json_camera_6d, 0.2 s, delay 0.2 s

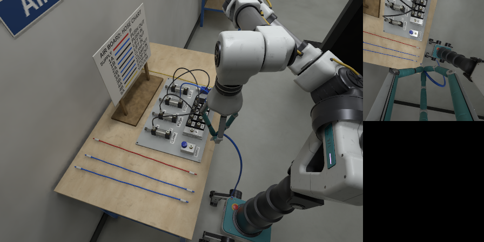R 104 40 625, 0 57 82, 83 46 -32, 3, tips 0 -5 200, 6 4 200, -9 5 200. Base. Camera 1841, -1 -56 -83
{"arm": {"position": [0.104, 0.040, 0.625], "rotation": [0.557, -0.684, 0.471, 0.830, 0.457, -0.319], "gripper": 0.003, "thumb": [0.000, -0.005, 0.200], "index": [0.006, 0.004, 0.200], "middle": [-0.009, 0.005, 0.200]}, "base": [0.000, 0.000, 0.000]}

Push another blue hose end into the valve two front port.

{"arm": {"position": [0.128, -0.032, 0.740], "rotation": [0.437, -0.761, 0.480, 0.894, 0.309, -0.324], "gripper": 0.000, "thumb": [0.000, 0.002, 0.197], "index": [-0.003, -0.002, 0.196], "middle": [0.001, -0.001, 0.196]}, "base": [0.000, 0.000, 0.000]}
